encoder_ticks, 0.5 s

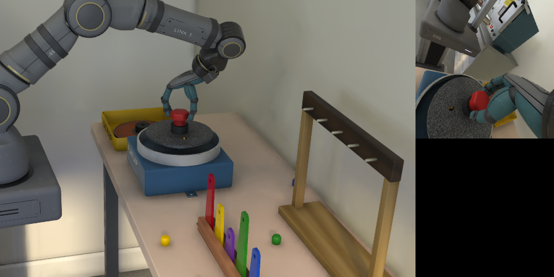R joints 1 41 -4 68 26 100 -142, 477 35 155, 0 0 -100, -70 71 0, 41, tips 13 12 104, 18 66 105, 4 65 105. Torso joints 545. Base. Camera -46 -1359 742, 36 84 -40, 93 -37 5
2061,2515,2000,2821,2347,3188,436,41,13,12,104,18,66,105,4,65,105,545,0,0,2048

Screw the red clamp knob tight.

2072,2468,1982,2899,2410,3110,532,21,15,42,96,17,46,101,4,54,102,545,0,0,2048
